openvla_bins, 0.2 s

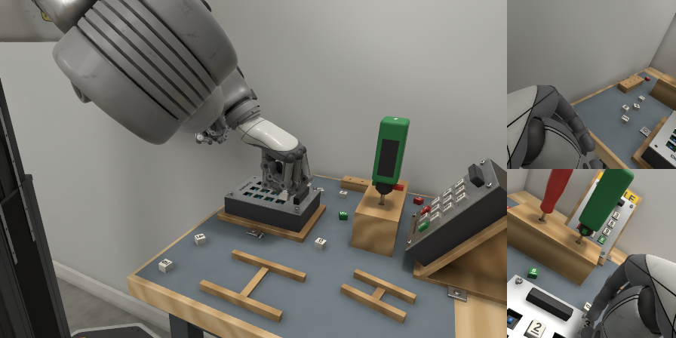R 57 44 627, 8 92 39, 85 14 -51, 1, tips 18 38 122, 19 64 124, 7 47 71, -11 44 63. L -96 -66 854, 32 88 -35, -85 10 -52, 3, tips 17 -36 122, 18 -65 124, 7 -47 81, -11 -44 71. Base. Camera 1230, 1 -93 -36

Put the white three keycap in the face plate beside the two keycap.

124 129 142 127 132 132 0 128 128 128 128 128 128 128 129 128 128 129 127 128 128 128 128 128 128 9 128 128 128 128 128 128 128 128 128 128 128 128 128 128 128
